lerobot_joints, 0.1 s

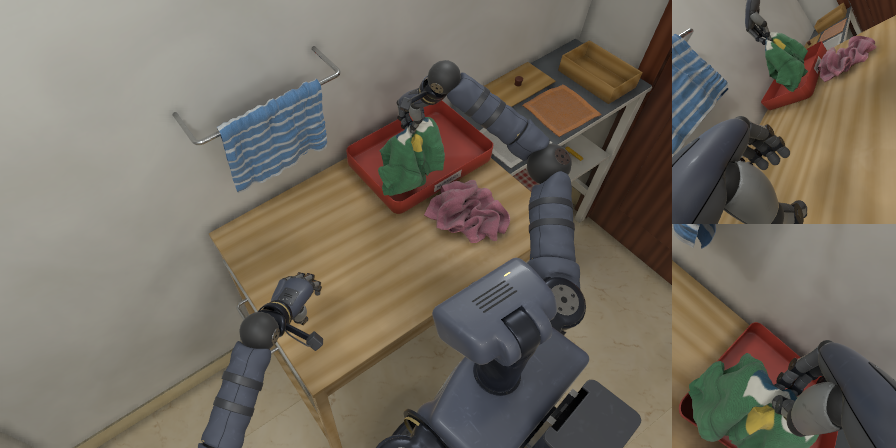R joints 108 54 -78 71 81 -91 21, 611 -403 1070, -14 2 -99, 99 -9 -14, 0, tips 16 46 122, 22 59 126, 4 56 124, -13 52 121, -28 54 109. L joints 96 61 -76 121 106 -53 -4, 453 107 1005, 11 -24 -97, -41 87 -26, 50, tips 15 -14 124, 21 -79 125, 4 -79 125, -13 -80 121, -28 -82 109. Torso joints 560. Base. Camera -59 385 2099, 47 -35 -81, -68 -73 -8
{"right_j1.pos": 108.2, "right_j2.pos": 54.0, "right_j3.pos": -78.4, "right_j4.pos": 71.2, "right_j5.pos": 80.7, "right_j6.pos": -91.3, "right_j7.pos": 21.3, "right_grip.pos": 0, "right_thumb_x.pos": 16.3, "right_thumb_y.pos": 45.8, "right_thumb_z.pos": 121.6, "right_index_x.pos": 22.2, "right_index_y.pos": 59.2, "right_index_z.pos": 125.9, "right_middle_x.pos": 4.3, "right_middle_y.pos": 55.8, "right_middle_z.pos": 124.2, "right_ring_x.pos": -12.7, "right_ring_y.pos": 51.5, "right_ring_z.pos": 121.4, "right_little_x.pos": -27.7, "right_little_y.pos": 53.9, "right_little_z.pos": 109.1, "left_j1.pos": 95.7, "left_j2.pos": 61.2, "left_j3.pos": -76.0, "left_j4.pos": 121.1, "left_j5.pos": 105.9, "left_j6.pos": -52.6, "left_j7.pos": -3.8, "left_grip.pos": 52, "left_thumb_x.pos": 14.9, "left_thumb_y.pos": -14.0, "left_thumb_z.pos": 124.3, "left_index_x.pos": 20.9, "left_index_y.pos": -79.3, "left_index_z.pos": 125.1, "left_middle_x.pos": 3.8, "left_middle_y.pos": -79.0, "left_middle_z.pos": 125.4, "left_ring_x.pos": -12.8, "left_ring_y.pos": -80.0, "left_ring_z.pos": 121.4, "left_little_x.pos": -27.7, "left_little_y.pos": -81.9, "left_little_z.pos": 109.3, "t1.pos": 560.3, "forward.pos": 0.0, "left.pos": 0.0, "turn_left.pos": 0.0}

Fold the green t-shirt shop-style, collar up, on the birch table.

{"right_j1.pos": 108.0, "right_j2.pos": 53.9, "right_j3.pos": -78.7, "right_j4.pos": 70.3, "right_j5.pos": 79.6, "right_j6.pos": -91.1, "right_j7.pos": 22.8, "right_grip.pos": 0, "right_thumb_x.pos": 21.0, "right_thumb_y.pos": 79.2, "right_thumb_z.pos": 100.0, "right_index_x.pos": 19.9, "right_index_y.pos": 33.7, "right_index_z.pos": 113.7, "right_middle_x.pos": 4.6, "right_middle_y.pos": 46.1, "right_middle_z.pos": 119.2, "right_ring_x.pos": -12.6, "right_ring_y.pos": 51.3, "right_ring_z.pos": 121.3, "right_little_x.pos": -27.7, "right_little_y.pos": 53.8, "right_little_z.pos": 109.1, "left_j1.pos": 95.6, "left_j2.pos": 61.3, "left_j3.pos": -76.0, "left_j4.pos": 121.0, "left_j5.pos": 105.9, "left_j6.pos": -52.6, "left_j7.pos": -3.9, "left_grip.pos": 52, "left_thumb_x.pos": 14.9, "left_thumb_y.pos": -14.5, "left_thumb_z.pos": 124.6, "left_index_x.pos": 20.8, "left_index_y.pos": -78.8, "left_index_z.pos": 125.4, "left_middle_x.pos": 3.9, "left_middle_y.pos": -78.5, "left_middle_z.pos": 125.4, "left_ring_x.pos": -12.7, "left_ring_y.pos": -79.7, "left_ring_z.pos": 121.4, "left_little_x.pos": -27.5, "left_little_y.pos": -81.7, "left_little_z.pos": 109.3, "t1.pos": 560.4, "forward.pos": 0.0, "left.pos": 0.0, "turn_left.pos": 0.0}
